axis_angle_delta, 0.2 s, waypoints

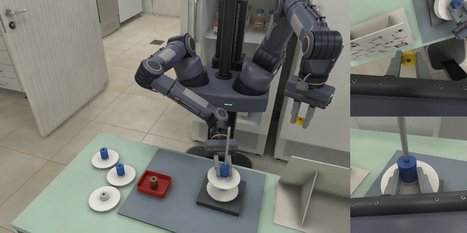R 596 120 118, 87 31 -37, 34 -94 0, 29. L 567 312 356, 0 0 -100, -43 -90 0, 25. Base. Camera 1296 189 824, -78 -27 -56, -32 95 -2

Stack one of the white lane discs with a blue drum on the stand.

right position: 0.0 0.0 0.0; rotation: -0.72 0.55 -0.42 0.1; gripper: 4.3
left position: 0.0 0.0 0.0; gripper: 0.0
base: 0.0 0.0 0.0
